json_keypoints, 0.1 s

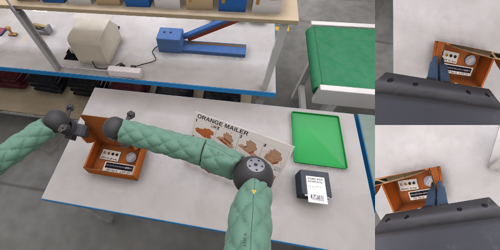R 844 76 189, 27 -4 -96, -13 -99 0, 2. L 883 305 188, 26 -5 -96, -20 -98 0, 2. Base. Camera 343 -228 1125, 53 6 -85, 1 -100 -6
{"right": {"points": [812.0, 80.1, 304.9, 845.4, 86.8, 189.3, 842.5, 64.9, 189.3]}, "left": {"points": [851.4, 311.2, 303.3, 880.3, 294.1, 187.5, 884.8, 315.7, 187.6]}, "base": [0.0, 0.0, 0.000]}

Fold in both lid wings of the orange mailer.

{"right": {"points": [782.8, 91.2, 291.7, 830.8, 92.7, 181.3, 827.0, 73.1, 181.2]}, "left": {"points": [819.3, 312.7, 289.5, 864.4, 295.3, 179.3, 867.3, 315.1, 179.1]}, "base": [0.1, 0.0, 0.000]}
